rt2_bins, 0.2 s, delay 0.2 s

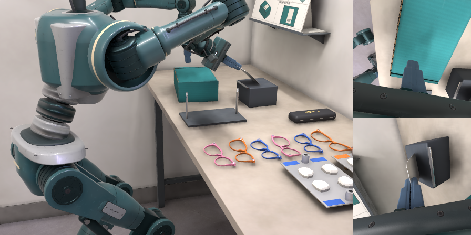R 564 -104 144, 79 -32 -52, -49 19 -85, 0. L 482 80 148, 3 -2 -100, 86 -51 4, 0. Base. Camera -430 -1098 484, 55 75 -36, 81 -59 -1

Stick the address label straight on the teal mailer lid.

0 128 128 129 128 128 128 255 128 128 128 128 128 128 255 128 128 128
